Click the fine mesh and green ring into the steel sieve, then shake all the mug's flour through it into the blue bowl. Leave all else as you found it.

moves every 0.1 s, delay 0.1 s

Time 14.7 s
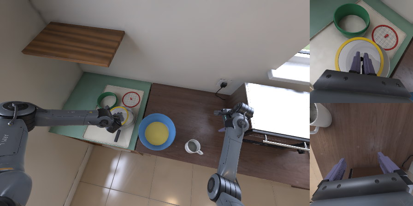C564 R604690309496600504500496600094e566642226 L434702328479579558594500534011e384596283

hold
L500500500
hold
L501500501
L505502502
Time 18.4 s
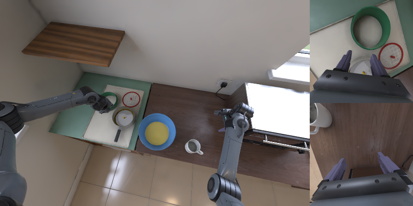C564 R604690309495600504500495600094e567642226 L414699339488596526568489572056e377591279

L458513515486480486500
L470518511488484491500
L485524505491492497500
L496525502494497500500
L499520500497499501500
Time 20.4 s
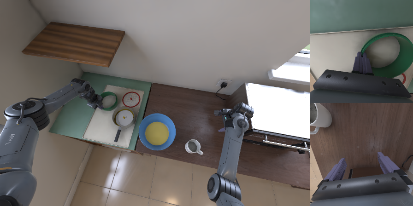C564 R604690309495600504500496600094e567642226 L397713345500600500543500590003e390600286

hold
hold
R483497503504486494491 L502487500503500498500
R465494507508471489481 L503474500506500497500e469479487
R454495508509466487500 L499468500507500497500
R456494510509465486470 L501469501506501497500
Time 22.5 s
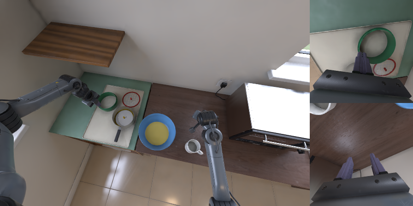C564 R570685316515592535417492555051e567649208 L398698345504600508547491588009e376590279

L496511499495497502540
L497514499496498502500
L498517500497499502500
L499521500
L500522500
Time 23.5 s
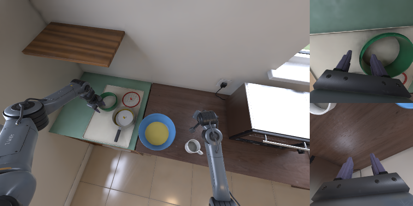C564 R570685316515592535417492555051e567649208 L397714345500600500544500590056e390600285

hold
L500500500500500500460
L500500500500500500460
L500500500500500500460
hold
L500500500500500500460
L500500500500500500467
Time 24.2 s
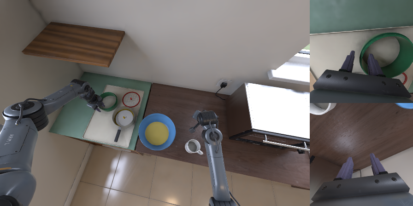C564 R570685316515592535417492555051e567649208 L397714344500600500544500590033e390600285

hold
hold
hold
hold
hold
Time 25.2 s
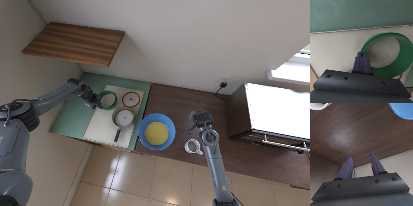C564 R563685318515589542408498538051e571648207 L397707345502600506544494590003e382595282

R457499509507468486500 L507473499505505497500
R453499509507466485491 L508481497503508498500
R449499510508465484500 L509489495501512500500
R448500510508464484492 L511495493500515501500
R449500509508463484500 L512500492499517502500
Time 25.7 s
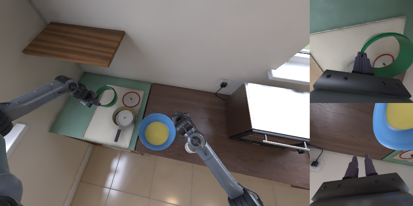C564 R537685323507578562406525478023e586640216 L401693343507599513554485583003e372588275

R448499508508463484494 L512501491498518502500
R447499508508464484500 L513501492498518502500
R446498508508464485500 L512501492499517503500
R446499507508464485500 L511501492499517503500e504497505
R448500506508464484493 L511501492498518502500e505497506
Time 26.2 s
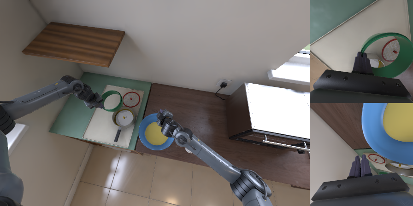C564 R507685327483569570452556432007e586632232 L408694339506599508579490560003e373588277

R449500506508465484500 L511500492498518502500e505499506
R451500505507467485500 L512501491498517503500
R456500504506469487500 L512501492498517503500
R461500503506472488500 L511501492498518502500
R466500503506476489500 L511500493499517502500
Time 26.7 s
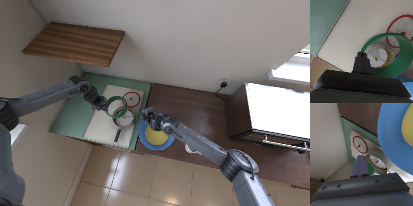C564 R480685330459568561519571432000e575623249 L414694334503600502595497530003e376587280

R470500502504479490500e476482520 L510500493499514502500
R480500501502486494500e483486514 L506501495499509501500
R491500501501494497500 L503500498499505500500
R497501499501498499500
hold
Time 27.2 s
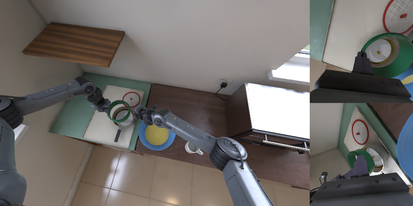C564 R467685331451571551549570449000e564616257 L418694331501600500600499507003e378587282

hold
R493502500 L505502496
R486505499 L509504491
R483506497 L510504489501500501500
R485506498 L509505491
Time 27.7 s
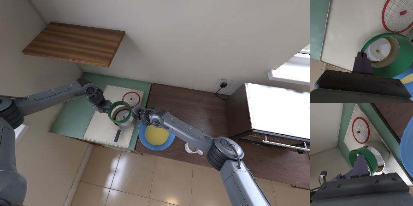C564 R463686331451570551549571449000e561616257 L420695329501600500600499507003e379588282

R491510499 L507508494
R496514500 L502511497
R499520500 L500515499
R500524500 L500518500
R500526499 L501519500
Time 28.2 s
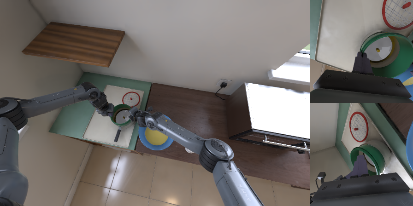C564 R459693330451570551549571449000e554619256 L423701326500600500600500507003e380590282

R500524500 L500518500
R500519500 L499513500
R500513500 L500509500
R500509500 L500506500
R500506500 L500506500
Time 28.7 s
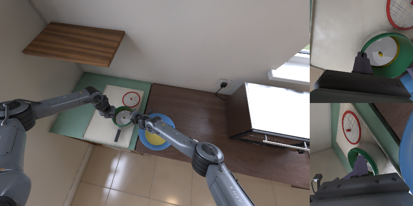C564 R459704330451570551549571449000e548622253 L423709326500600501600500507003e383594283

R500507499 L500508500
R500509499 L501509500
R500510499 L500510500
R500511499 L500512500
R500511499
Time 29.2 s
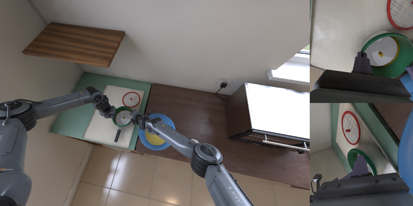C564 R459706330450570552548572450000e547623253 L423709326500600500600500507003e383595283

hold
hold
R500507499 L500508500
R500503499 L500505500
R501498499 L500501500
R503493500 L500499500
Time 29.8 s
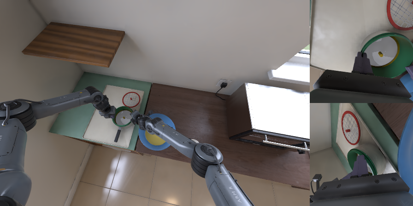C564 R459705330450570552549572450000e548623253 L423709326500600500600500507003e383595283

R505488500 L500497500500500500500
R506484501 L500495500
R507484501 L501494501
R507486501 L500495501
R504491501
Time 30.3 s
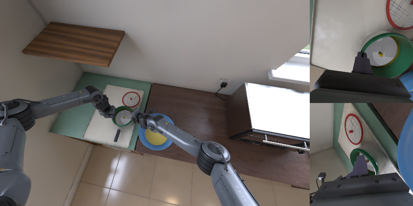C564 R461699330451571551549571449000e554621255 L423707326499600500600501507003e383594283

L500499500
hold
hold
hold
L500504500
L500508500500500499519
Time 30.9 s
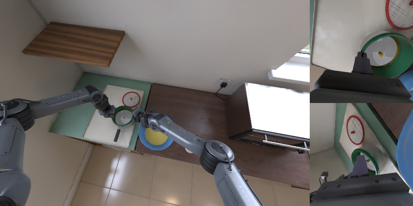C564 R462697331451570551549571449000e556620255 L423707326499600500600501507003e383594283

hold
L500501500500500500500
hold
hold
hold
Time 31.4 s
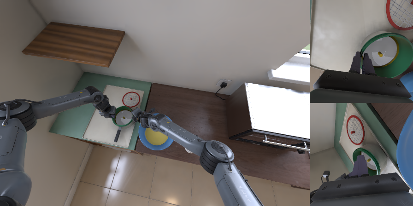C564 R462697331451570551549571449000e556620255 L423709326499600500600500507019e383595283

R502498498500499499510 L500499500
R515487491503495497507 L500495500
R529475485506491495509e548485504 L501490500
R537470482507489493500 L502487499
R536469480507488493513 L502486498502501500504
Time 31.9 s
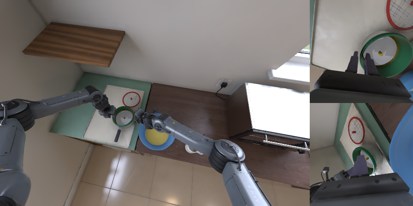C564 R467693328450570551554571454000e567617256 L423707326499600500600501507022e382594283

R534470479508488494500 L502486495505502500500e488489494
R536472479508488493515 L503485492507502499510
R539474479508488492500 L506485490509503499500
R541475478509487492506 L507485488511503499506
R544479475509485492500 L507487486512504499500
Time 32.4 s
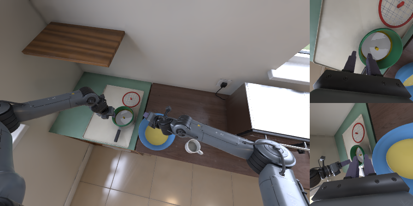C564 R489675315449570550572567481019e594605253 L425698323500599511600499504032e375588278

R545483474509485492506 L507490485513504499506
R547487474510485491500e542474470 L508492486513504499500
R548492473510484491505e539475466 L508495486513504499506
R548497473510484491500 L508499486513504499500
R548502472510484491506 L508502486513504499505
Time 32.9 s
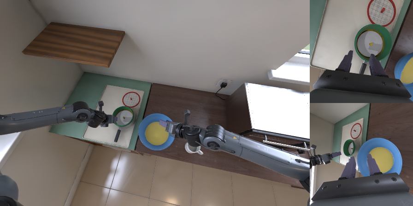C564 R515666301446569548583554516036e618591238 L429693315504594535600498496050e366586268

R548507472510484491500 L508504485513504499500
R548513473510485491504 L508507486513504498500
R546518474510485491500 L507510486513504498500
R545521475510485491500e513491464 L507513487513504499500
R544525475510486491500e509493469 L506515488512504500500
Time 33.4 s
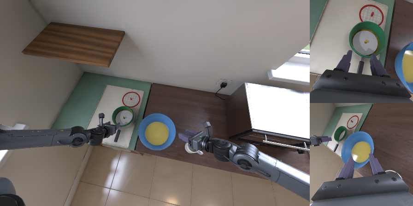C564 R542671286444569546581533549046e632585213 L434696307509582556599498487055e363590262

R543528477510486492500 L506515489511503499500
R541532477509487492500 L504514492509502499500
R540534478508487492500 L503513495506502500500
R537534479508488493500 L502512499504501500500
R532532482507490494500 L501511500
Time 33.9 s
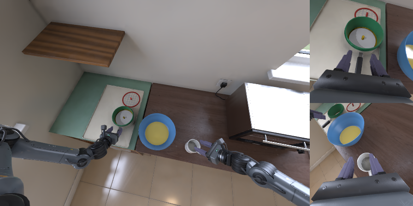C564 R566687273443570543568510573046e635584199 L436704302513572569598500482055e370603263

R520528488504494496500 L501511500
R508522496502497498500 L500510501
R502512500 L500506501
R501504500
hold
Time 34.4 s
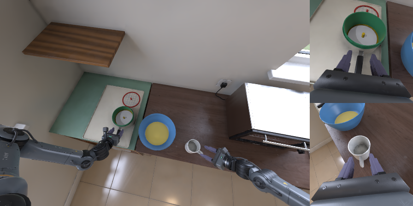C564 R575701267443570542560500580046e634588200 L437709302513570570598500482055e373607263

hold
R498513499500502500500 L499509501500501500500
R497525497500503500500 L499517501e507507504
R497526496500502500500e494515512 L499516500
R500520499 L500510501
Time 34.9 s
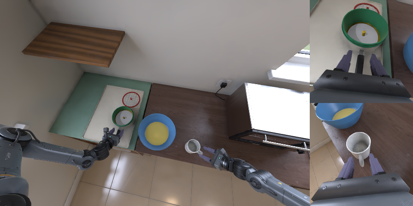C564 R575706267444571544562500579046e633592202 L436713302513571570598500481055e374609264

R501510501 L501506500
hold
hold
R500500500
R500500501500501500460 L499500500500500500460
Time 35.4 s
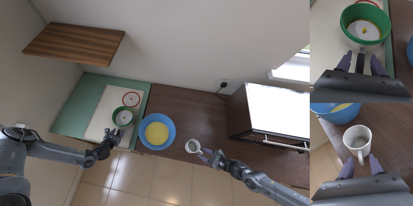C564 R575711266444571544562500578046e631595204 L437716302514571570598500481055e376611265

R500500500500500500460 L500500500500500500460
R500500499500500500460 L500500500500500500460
L500500500500500500460
L500500500500500500465
R500500501500500500470
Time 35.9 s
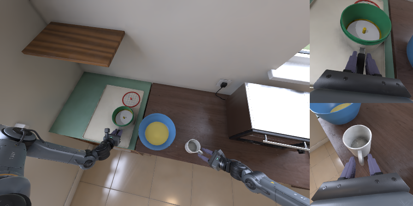C564 R575711266445571544563500578030e632595204 L436716302514570570598500481022e376611265

hold
hold
R500500500
hold
hold
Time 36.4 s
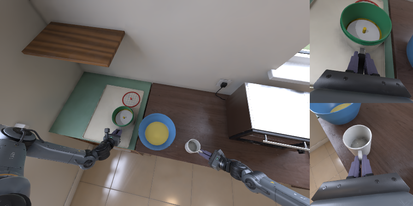C564 R575711266445571544563500578010e632595204 L436716302514571570598500481021e375610265

R500483500 L500483500
R500466500e509481479 L500466500
R499458501 L500458502
R498460500500499501500 L501460501501501499500
R494463500498499502500 L505464500501502499500
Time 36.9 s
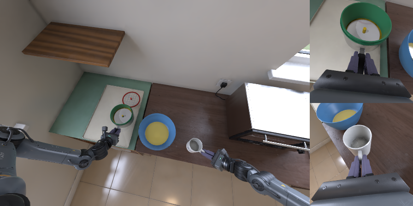C564 R575700266445571544563500578010e635588197 L436704301513571569598500481021e370603263

R488466500497498503500 L510469499501504500500
R483468500495497504500 L518477495501509500500
R478471499493497505500 L525485492501512500500
R472474498491496507500 L533493489501516499500e506502507
R468477497490495508500 L539499487501519499500
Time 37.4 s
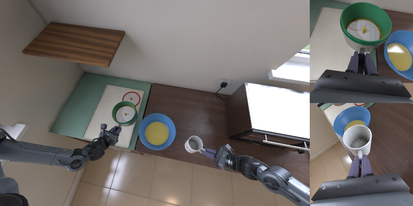C564 R567681266440572536559510580010e637580192 L444690299522571567595500468021e365596261

R465477498490494508500 L542501486501520500500
R465477498489494507500 L543502484500520500500
R465476498489494507500 L543503484500520499500
R466476498489495508500 L542503485501520499500e516508515
R468478497489495508500e495498525 L539502485501519499500e516506516
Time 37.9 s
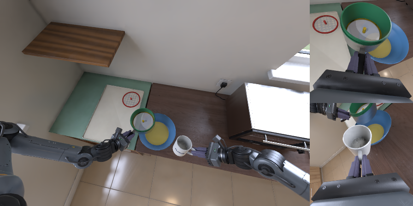C564 R548668264428568514548534581010e636579202 L467691291546571553576500435021e371599268

R472480498491495507500 L534501486501517499500e515505514
R482487499494497505500 L522501491500511499500
R491494499 L511500495500505499500
R496498500
hold
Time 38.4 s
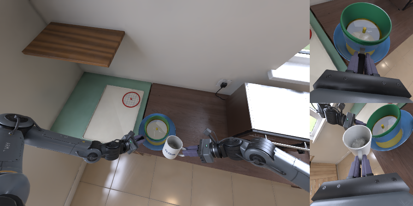C564 R536660263421562499538550578010e634579212 L482692285558571540556500417021e378602274

R500499501500499501500
hold
L500499501501500499500
hold
hold
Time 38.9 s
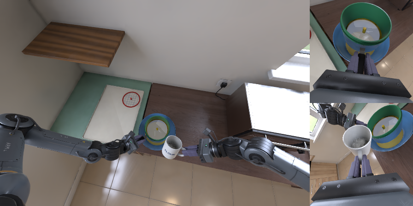C564 R536660263421561499538550578010e633579212 L483692285559571540556500417021e378602274

hold
hold
hold
R498500501499500501500
R486504506492500505500
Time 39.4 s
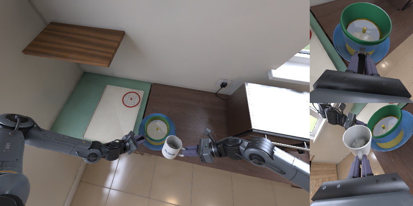C564 R536660263421561499538550578010e633579212 L482692285559571540556500417021e378602274

R474509512484500509500 L500500501500500500500
R468510515481500510500
R469509514481501509500 L500500501500500500500
R474508513482501509500 L501501499499500500500
R478507512482500509500 L501500500
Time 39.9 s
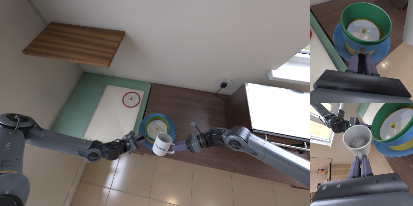C564 R522664269414548484529574560010e625588229 L482692285558571539556500417021e378602274

R480506512482500509500
R483505510483500509500
R487504509483501509500
R492503508483501509500
R497503506483500509500
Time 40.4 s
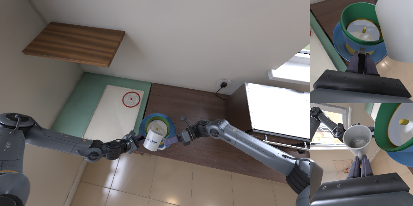C564 R512667275407524471515594531010e612601240 L483692285558572539556500417021e378602275

R500502506483500509500
R501501506482500509500
R502499505482500509500
R503498505483500509500
R503498506483500509500
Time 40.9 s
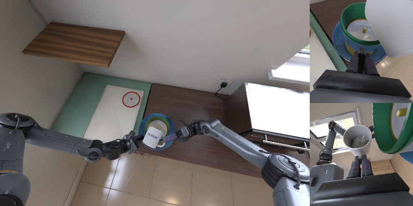C564 R512668278406498467499600497010e602610243 L483692285558572539556500417021e378602275

R503498507482500509500
R503497507482500509500
R503495508483500509500
R504493510483500509500
R505493511483500509500
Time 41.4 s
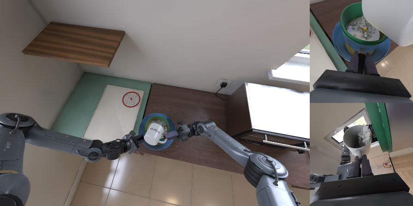C564 R514667282408472472483592464010e592619244 L483692285558572539556499417021e378602275

R505492511482500510500
R505491511482500510500
R505491511482500509500
R506490512481500509500
R506490511482500509500
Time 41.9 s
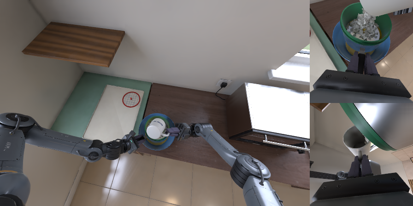C564 R517662288415449486469569435010e584625242 L483692285557572539556499417021e378602275

R502489504490500506500e504507489
R498489498497500502500e511503489
R501500501
R503509506
R499501502
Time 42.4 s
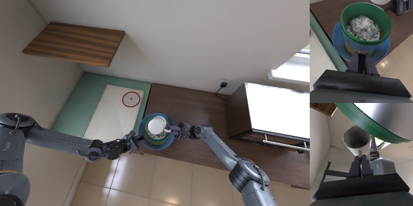C564 R518659290420441496463554424010e584628239 L483692285558572539556499417021e378602275

R497491495
R501498498
R503509505
R498501502
R496490495
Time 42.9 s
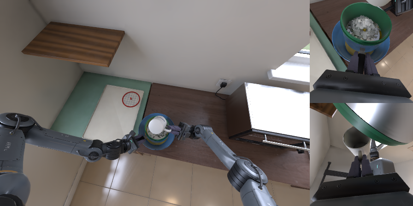C564 R518660291419441496464555424010e583628240 L483692285557572539556499417021e378602275

R501496497
R504506503
R501506505
hold
hold
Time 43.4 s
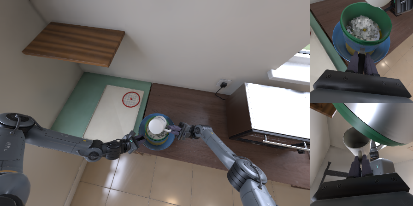C564 R518660291420441496464555425010e583628239 L483692285557572539556500417021e378602275

hold
L500499501
hold
L500499501
hold
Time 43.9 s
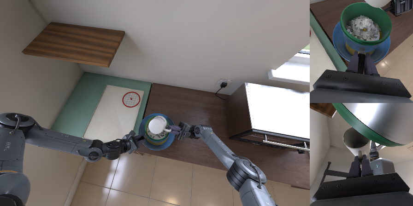C564 R518660291420441496464555425010e583628239 L483692285557572539556499417021e378602275

hold
R495506491515500493500
R490512481530500486500
R491514479535500483500
R492514479535500483500
R496511480536500483500
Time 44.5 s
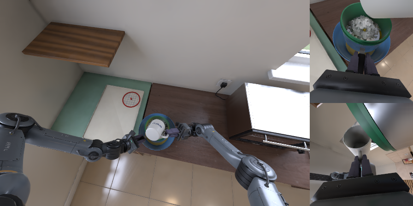C564 R515663286412456481473579444010e590622242 L483692285558572539556499417021e378602275

R501507481537500482500
R506503482537501482500e541459495
R510499483537500482500e540458488
R518496482536500482500
R525492482534500483500 L499500502
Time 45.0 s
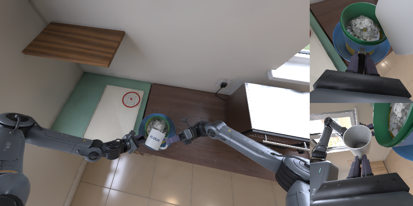C564 R516668274406514469509598518010e611601240 L483692285558572539556499417021e378601275

R532489481532500485500 L496505507502496497500
R536489482531499486500 L493510509504494495500
R540497486528501486500 L503508491503504496500
R543506491525503486500 L513502477501513498500
R547517497523505487500 L500499500501500499500
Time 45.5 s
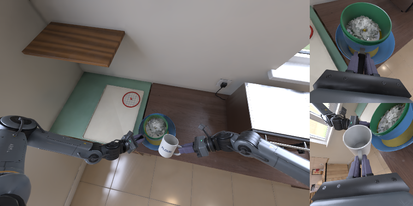C564 R534664265417555492535563570010e631580219 L482696285560569541557500418021e379604273

R549526502521507488500 L483499525501485499500
R549531504519508488500 L496499504500498499500
R550531504519508488500 L517498475501516499500e506498507
R547531503517507489500 L506498495501503499500e503499504
R540532503514506491500 L484499525500484499500e496500496
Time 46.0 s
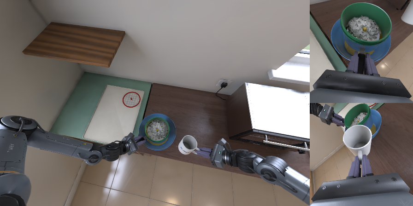C564 R561678265434570528556520581010e637579197 L484696282563568537551500414021e379604274

R525533503510504494500 L493499507501497500500e498500498
R515533502506503496500 L515499476501516499500e504500504
R508534500 L506499494500503499500e500501500
R502532500 L485498525501484499500
R497519502 L494499507501497499500
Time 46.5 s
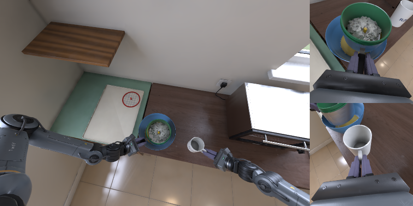C564 R575697266445571544563500578010e635585197 L483696283561569539554500416021e379604274

R498505501501500500500 L516499475501516499500
L506499494500503499500
L485499525500484499500
L494499508501497499500
R499500501 L515499475501516499500
